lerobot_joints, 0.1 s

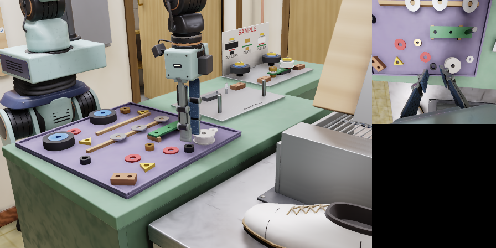R joints 1 58 -3 57 3 64 -24, 686 -32 62, 0 0 -100, -34 94 0, 35. Torso joints 427. Base. Camera 1318 -659 417, -67 65 -36, 71 71 -4
{"j1.pos": 1.3, "j2.pos": 58.4, "j3.pos": -3.1, "j4.pos": 57.1, "j5.pos": 2.8, "j6.pos": 64.2, "j7.pos": -24.2, "grip.pos": 25, "t1.pos": 427.4, "forward.pos": 0.0, "left.pos": 0.0, "turn_left.pos": 0.0}

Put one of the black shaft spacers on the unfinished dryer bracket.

{"j1.pos": 1.4, "j2.pos": 59.2, "j3.pos": -3.0, "j4.pos": 58.4, "j5.pos": 2.8, "j6.pos": 62.2, "j7.pos": -24.4, "grip.pos": 25, "t1.pos": 427.4, "forward.pos": 0.0, "left.pos": 0.0, "turn_left.pos": 0.0}
